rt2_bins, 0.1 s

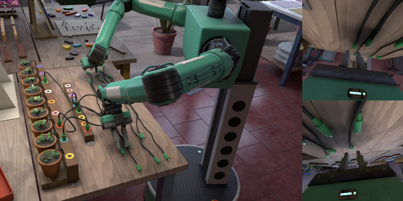R 633 -231 38, 32 -63 -71, 89 46 -1, 26. L 444 404 43, -27 64 -72, -92 -39 -1, 23. Camera 465 1272 803, -11 -84 -54, -99 8 8

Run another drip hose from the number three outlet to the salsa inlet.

0 128 128 124 128 128 128 196 128 128 123 128 128 128 201
